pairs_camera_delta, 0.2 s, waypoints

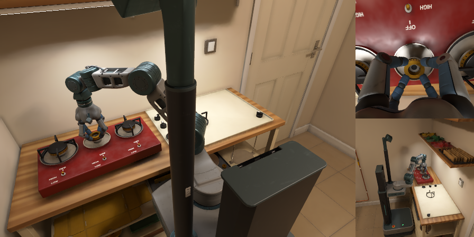R -384 71 975, 2 82 57, -94 -18 30, 45, tips 0 -34 155, 32 0 156, 0 31 155, -32 0 156. Base. Camera 711, -3 -82 -57

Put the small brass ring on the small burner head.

position x=+1 y=+4 z=+3 grip=-15 thumb thumb_x=+0 thumb_y=+17 thumb_z=-7 index index_x=-29 index_y=+0 index_z=-15 middle middle_x=+0 middle_y=-28 middle_z=-15 ring ring_x=+29 ring_y=+0 ring_z=-15 | base forward=+0 left=+0 turn_left=+0.0
